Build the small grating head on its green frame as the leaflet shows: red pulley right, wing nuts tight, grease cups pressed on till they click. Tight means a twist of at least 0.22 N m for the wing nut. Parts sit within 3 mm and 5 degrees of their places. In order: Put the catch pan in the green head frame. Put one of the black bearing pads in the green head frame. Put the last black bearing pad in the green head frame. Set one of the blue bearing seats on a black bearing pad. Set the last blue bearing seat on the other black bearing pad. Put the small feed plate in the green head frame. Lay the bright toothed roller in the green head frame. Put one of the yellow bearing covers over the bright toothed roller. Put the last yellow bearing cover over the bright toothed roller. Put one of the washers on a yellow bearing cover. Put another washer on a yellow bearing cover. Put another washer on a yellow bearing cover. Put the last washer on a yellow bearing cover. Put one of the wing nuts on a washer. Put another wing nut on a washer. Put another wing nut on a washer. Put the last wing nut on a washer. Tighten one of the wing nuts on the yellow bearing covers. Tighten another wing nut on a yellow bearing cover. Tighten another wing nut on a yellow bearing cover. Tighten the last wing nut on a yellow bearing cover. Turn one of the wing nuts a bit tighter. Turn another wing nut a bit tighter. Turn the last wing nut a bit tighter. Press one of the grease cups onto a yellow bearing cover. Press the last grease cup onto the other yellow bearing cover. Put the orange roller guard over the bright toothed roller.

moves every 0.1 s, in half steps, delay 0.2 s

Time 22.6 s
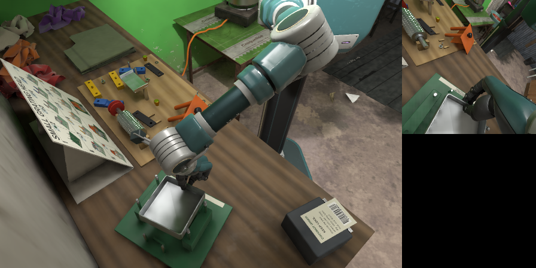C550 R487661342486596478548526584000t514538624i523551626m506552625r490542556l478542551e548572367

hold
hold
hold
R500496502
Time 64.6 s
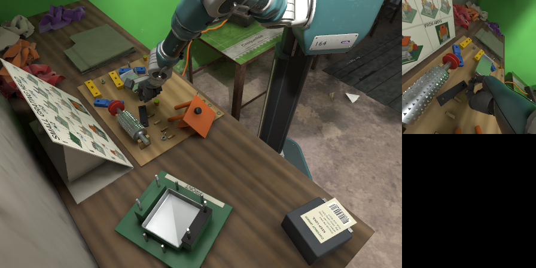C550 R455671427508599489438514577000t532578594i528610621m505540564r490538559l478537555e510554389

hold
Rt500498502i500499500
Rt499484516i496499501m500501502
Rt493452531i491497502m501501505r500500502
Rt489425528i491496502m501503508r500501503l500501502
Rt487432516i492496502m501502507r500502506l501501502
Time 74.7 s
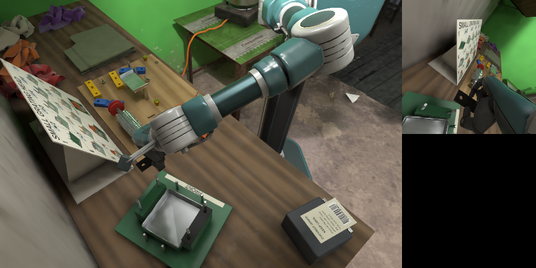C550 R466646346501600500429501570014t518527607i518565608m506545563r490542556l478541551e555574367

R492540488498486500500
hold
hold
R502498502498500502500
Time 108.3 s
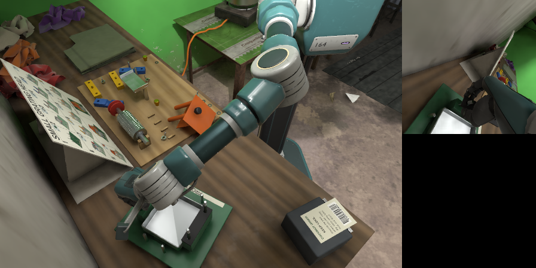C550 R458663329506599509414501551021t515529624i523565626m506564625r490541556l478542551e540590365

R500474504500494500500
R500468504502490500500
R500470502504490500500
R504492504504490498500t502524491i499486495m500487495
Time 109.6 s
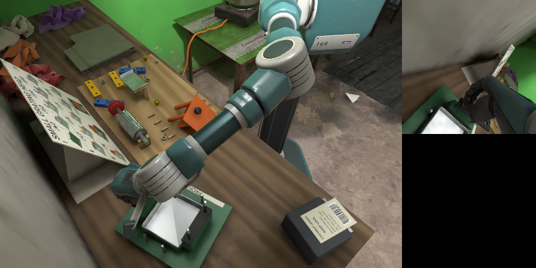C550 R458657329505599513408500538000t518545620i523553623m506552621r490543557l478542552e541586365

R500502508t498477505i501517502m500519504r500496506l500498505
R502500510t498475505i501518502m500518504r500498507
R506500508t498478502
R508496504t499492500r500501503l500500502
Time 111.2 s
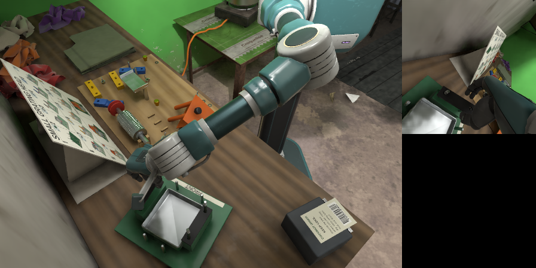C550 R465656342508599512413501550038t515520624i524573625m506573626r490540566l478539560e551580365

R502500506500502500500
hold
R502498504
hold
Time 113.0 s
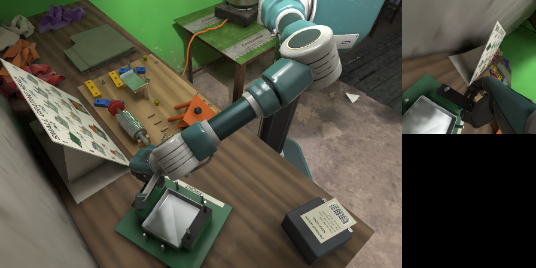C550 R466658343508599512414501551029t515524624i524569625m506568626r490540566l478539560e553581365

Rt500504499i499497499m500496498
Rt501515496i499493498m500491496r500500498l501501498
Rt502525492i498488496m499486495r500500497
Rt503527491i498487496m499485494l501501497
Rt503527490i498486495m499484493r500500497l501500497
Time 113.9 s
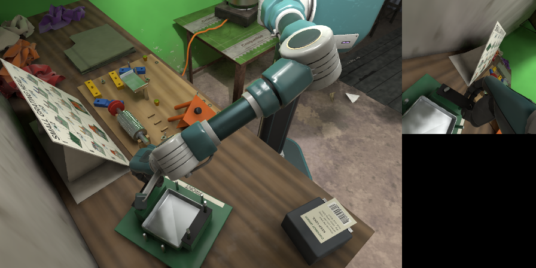C550 R466658343508599512414501551022t515528624i524565625m506565625r491540561l479539555e553581365

Ri498486496r500500497l500501498
R502496500504498500500
R500494500506494498500
R496494502504492498500r499501498l500501498
R496494504502490498500
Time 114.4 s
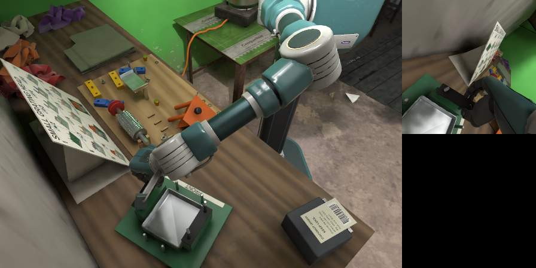C550 R466658343508599513414500550022t516528624i524565625m507565626r491540558l479540553e552581365

R494494504500488500500
R492494504498486500500t501528490m499486494r500502499
R492494506498484502500
R490496506498482502500
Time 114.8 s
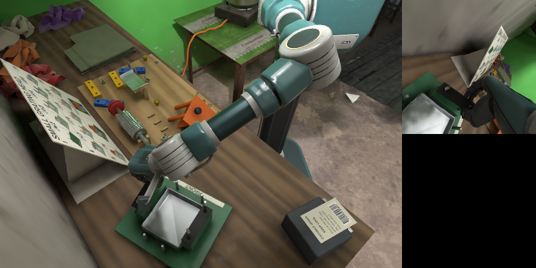C550 R465658343508598516410500544022t516527624i523564625m507564626r490541556l478541551e552580365

R488496506498482502500i499488496m499489495
R486496506498484502500
R486498508498486502500t498531489i499490496m499492496
R502500502500504500500 B500500500
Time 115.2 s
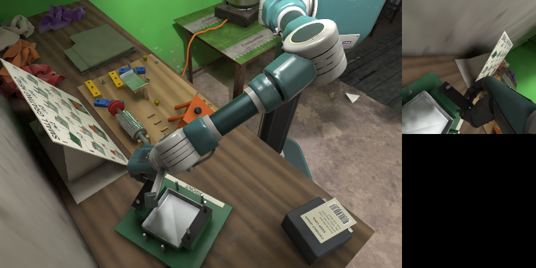C550 R464657343506599516405500533023t518524625i523563625m507560625r490543556l478541551e553578366

Ri499491497m500495498
R500498502
Rm500492497
hold
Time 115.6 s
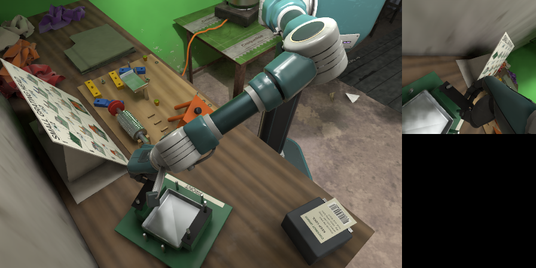C550 R464658343506599515405501532023t517525625i523563625m506561625r490543556l478541551e553577366

hold
Rt497530489m499491496
R496498504502498500500
R496496502504498498500
R496494502506500498500
R496494502506500498500
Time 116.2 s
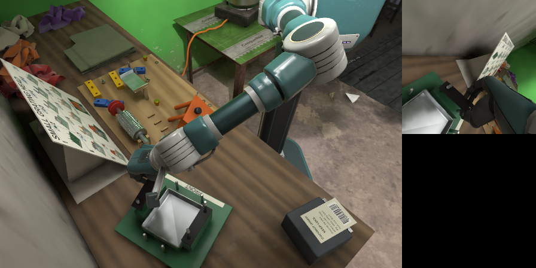C550 R464658343507598517405501532023t517525624i523564625m506561625r490543556l478541551e553577366

R496492502506498498500
R496490502504498498500t496530489
R496490500504500498500
R496490500504500498500
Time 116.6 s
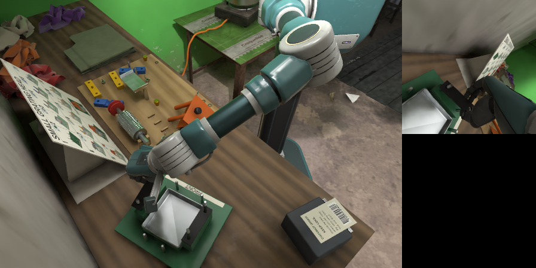C550 R464657343509597521405502532023t517525624i523564625m506561625r490543556l478541551e552578365

hold
hold
R498492504496504504500
R500492504492510506500
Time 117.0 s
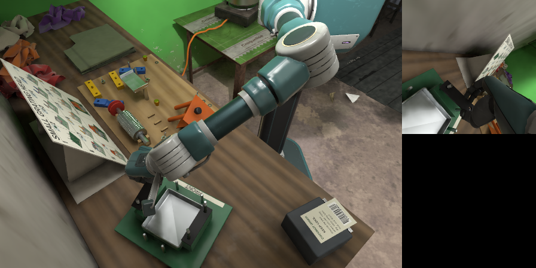C550 R464657343511597523405503533023t516525624i523564625m506561625r490543556l478541551e550579365

R502494506488514506500
R502496506488516508500
R502498506488516508500
R504500506490512506500
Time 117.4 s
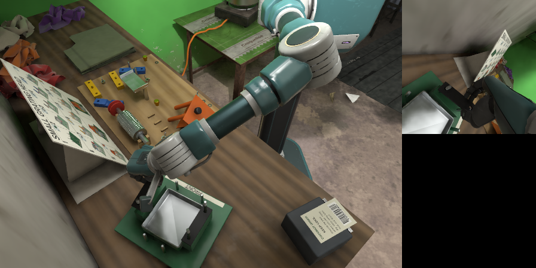C550 R465657343509598516408501540023t515526624i523564625m506562626r490543556l478541551e552579365

R504498506494508502500
R502498506
R502498506500500500500
R502498506
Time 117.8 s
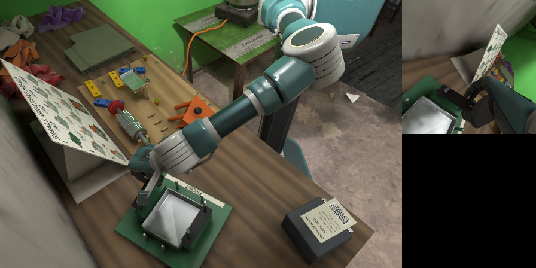C550 R465658343506599510412500547023t513527624i524564625m506564626r490543556l478541551e554579365

hold
R502498506496502502500
R504498506494504504500
R504498504492504504500
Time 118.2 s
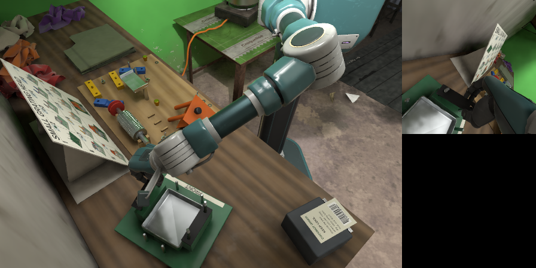C550 R465658343506599510412500547023t513527624i524564625m506564626r490543556l478541551e554579365

R506498504492506504500
R506498504494506504500t502529490m500487495
R508498502494506502500
R508498502494506502500
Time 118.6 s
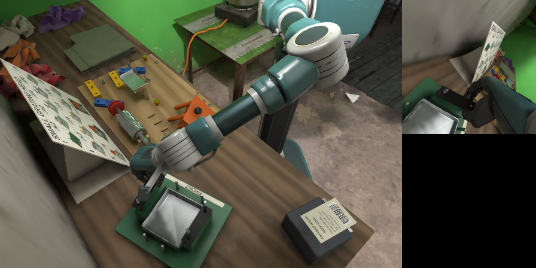C550 R465658343502600505414500551022t512527624i524564625m506565626r490543556l478541551e556579365

R506498502496504502500
R506498502t503527490i498487496m498485494
hold
R504498502498500500500
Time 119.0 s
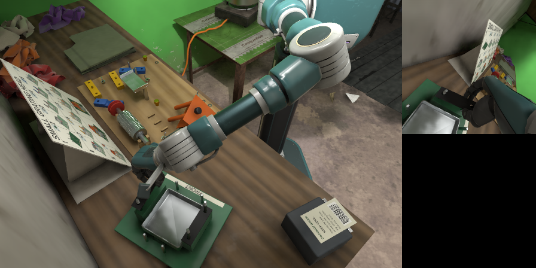C550 R465657343501600502416500554022t513528624i524565626m507566626r490543556l478541551e557579365

hold
hold
R508500500498504500500
R510500498498506500500
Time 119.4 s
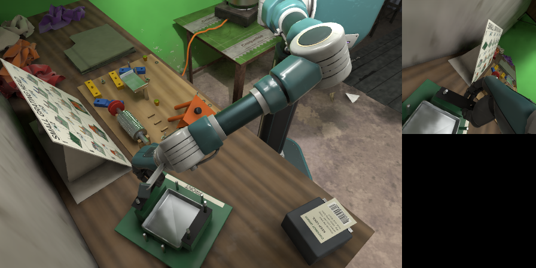C550 R465657343501600501416500554022t513528624i524565626m506566626r490543556l478541551e557579365

R508498500498502500500
R506498502496494500500t505526490i499486495m499483493
R502500504496488500500
R500498504498486500500
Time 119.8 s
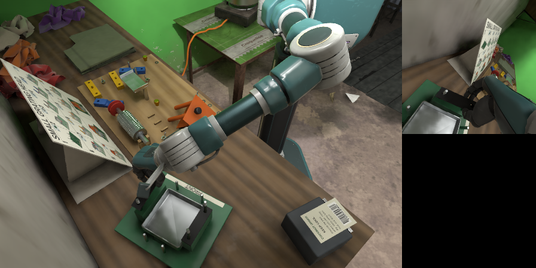C550 R466657343500600500416500555022t512529624i524566626m506566626r490543556l478541551e557580365

R498498504498488500500m500485494
hold
R502500502498502502500
R504500500498508502500t503528490m500487496
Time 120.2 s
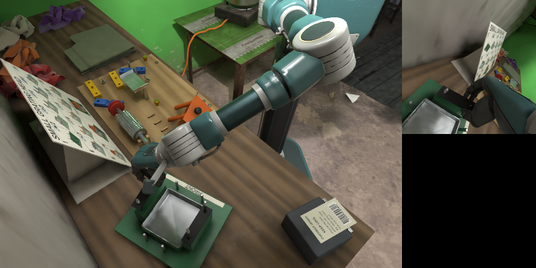C550 R465657343500600499412500547022t515527624i525565625m506564625r490543556l478541551e558577366

R508500498498512500500
R510500496498514500500e492506498
R510500496498512500500i497487496m499485494e492498500
R510500498498506500500e492496500
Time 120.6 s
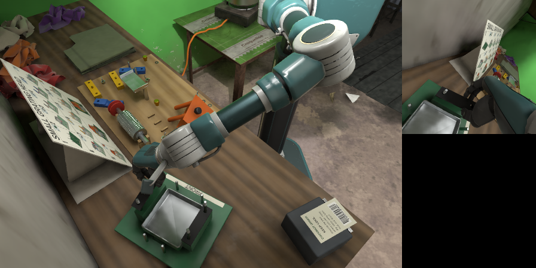C550 R466657343499600498415500553022t514528624i525565625m507565626r490543556l478541551e558579365

R506500500498498500500e496494502
R504500502498492500500e496492502
R500500504496488500500t506526490i498485495m498483493
R498500504496486500500
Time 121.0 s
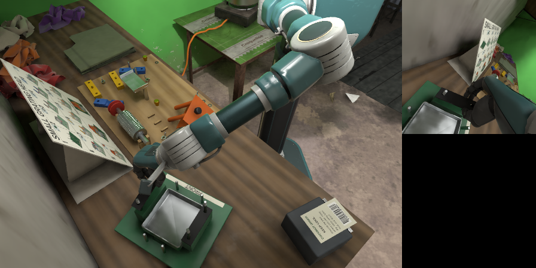C550 R466657343498600498416500555022t513529624i524566625m507566626r490543556l478541551e557577366

R498500504498488500500
hold
R502500502498502502500m500486495
R504500500496508502500
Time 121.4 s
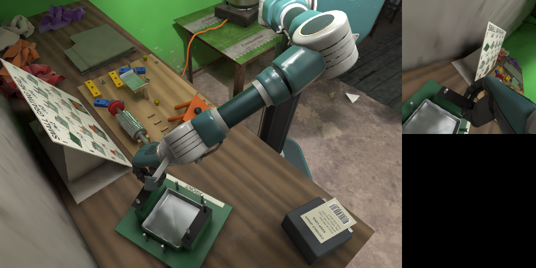C550 R465657343498600496412500547022t515528624i524565625m505564626r490543556l478541551e558575366

R506500500498510500500
R508500498500510500500
hold
hold
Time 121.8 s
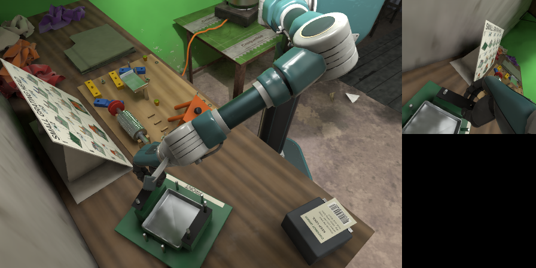C550 R466657343497600495415500552022t514528624i525565625m506565626r490543556l478541551e558575366

hold
R504502500500500498500
R504504498502498494500
R504506498504496494500
R504508498504498494500t506527490m500484493
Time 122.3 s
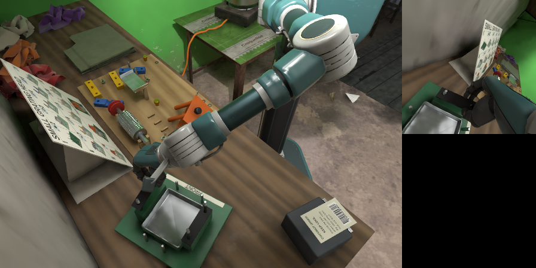C550 R466657343497600496415500553022t514528624i525565625m506566626r490543556l478541551e558576366

R504512498
R506514500
R506516500
R506518500498500500500
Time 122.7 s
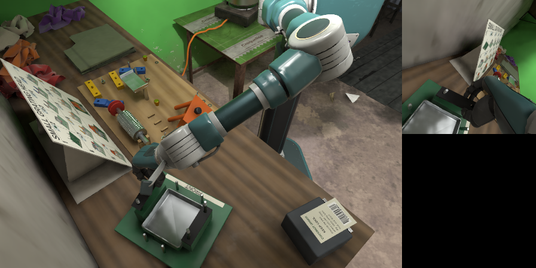C550 R466658343500600499415501552022t514528624i525565625m506565626r490543556l478541551e556577366

R506516500
Ri497483495m499491497
Ri497481494
hold
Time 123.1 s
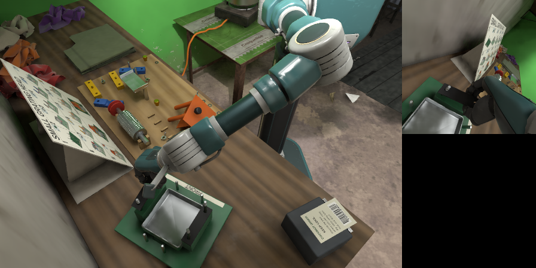C550 R466661342500600498415501552009t516536622i524564625m506555622r490543556l478541551e557578366

hold
Rt502511497i498491498m500498500
Rt500501500i499500500m500501500
Rt500499500i500501500
Ri500501499m500502499
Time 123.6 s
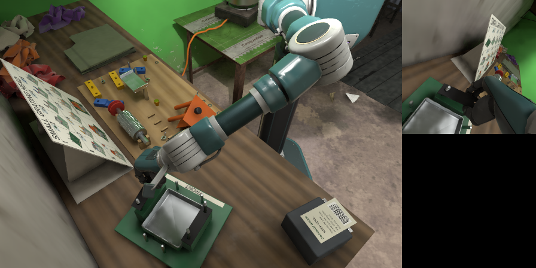C550 R466661342500600498415501552010t515535622i524564625m506556623r490543556l478541551e557578366

Rt501499499i500501499m500502499
Rt501498499i500501499m500503499
Rt500489501i500508500m500514501r500500503l500500502
Rt500485502i500509500m500518502r500499504l500499503
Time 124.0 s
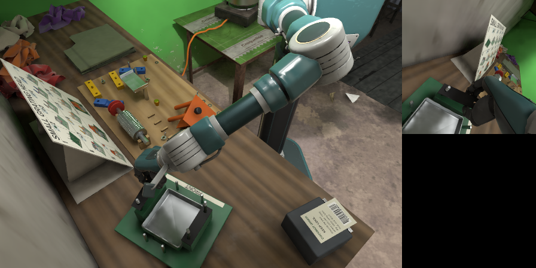C550 R466661342500600498415501552015t515533623i524567625m506558623r490543556l478541551e557577366

Rt500488502i499508500m501518502r500498507l501498506
Rt500495501i499501500m501506501
Rm500499500r500500504l500500503
Rm500496500r500500502l500500502
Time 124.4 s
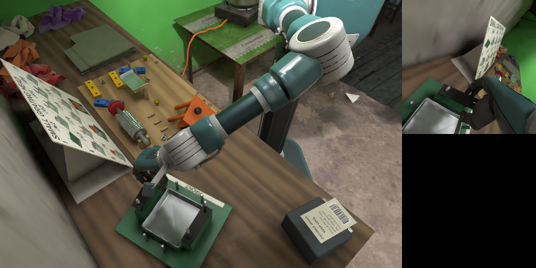C550 R466660342500600498414501552041t515520624i524576625m506575625r490541560l478540554e557577366

Rr500500502l500500502
hold
Rr500500502
R500498504r500499501l500500501
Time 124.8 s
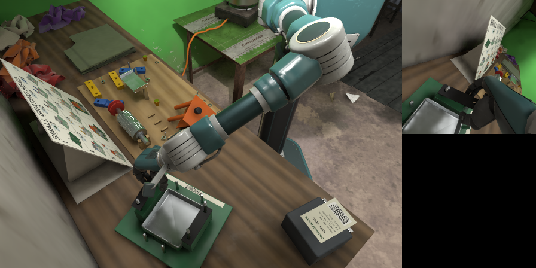C550 R466660342500600498415501552040t515520624i523575625m506574625r490541565l479539559e557577366

R498498504
hold
R500500500
R498500494502500498500
R492502486506498498500
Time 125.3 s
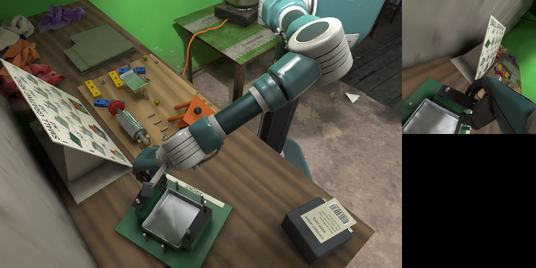C550 R466660343500600498415501552040t515520624i523575625m506574625r490540566l478539560e556577366

R487504480510498496500
R485506476510498494500
R483506472512498494500
R481506468512498494500
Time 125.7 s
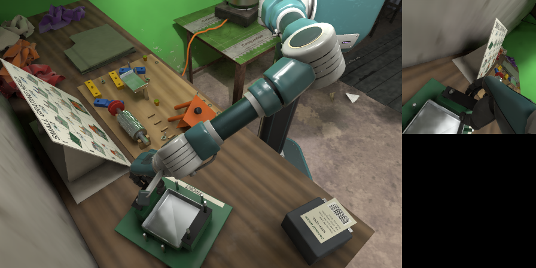C550 R464661340502600502414501551040t515520624i523575625m506574625r490540566l478539560e552580365

R481506468512498492500
R483506472512498492500
R487504478510498494500
R492502484506498498500
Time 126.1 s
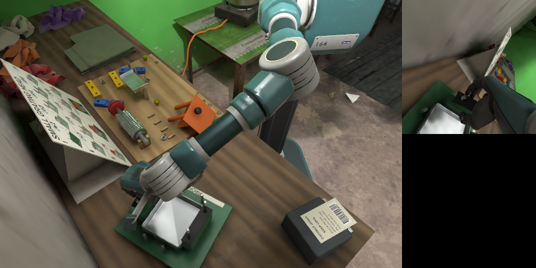C550 R460663333507599511413500550040t515520624i523575625m506574625r490540566l478539560e542587365

R496500492504498498500
R500500498
hold
hold
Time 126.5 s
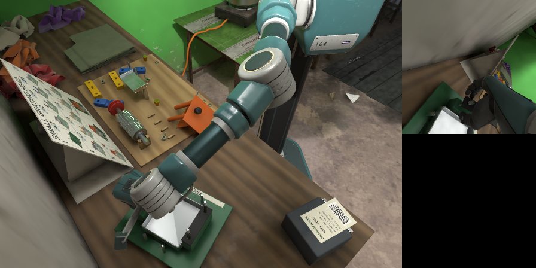C550 R457664329510598518413500549040t515520624i523575625m506574625r490540566l478539560e533593366

hold
R502500504
R502502504
R504502504
R504502504
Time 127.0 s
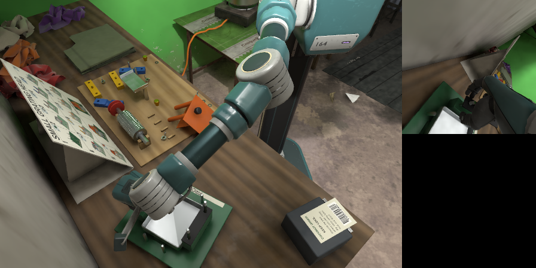C550 R457664329510598518413500549040t515520624i523575625m506574625r490540566l478539560e533593366

hold
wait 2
Rt500505500i500495500m500496500
hold
Rm500496500
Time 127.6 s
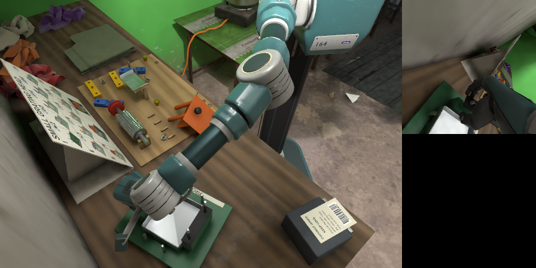C550 R458665329510598518413500549040t515520624i523575625m506574625r490540566l478539560e533594366

Rt500504500i500495500m500496500
Rt500504500i500495500m500496500
Rm500496500
Rt500504500i500495500m500496500
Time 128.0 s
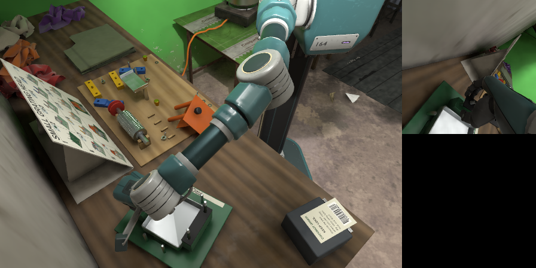C550 R458665329510598518413500549030t515525624i523569625m506569625r490540566l478539560e533594366

Rt499504500i500495500m500496500
Rt499504500i500495500m500496500
Rt500504500i500499500m500496500
Rt500499500m500496501
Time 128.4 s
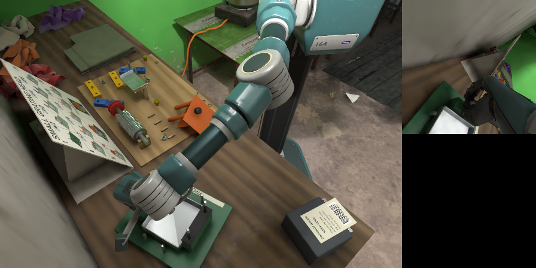C550 R458665329510598518413500549020t515529624i523563626m506564625r490540566l478539560e533594366

Rm500496501
Rm500495500
Rm500494500
Rm500494500
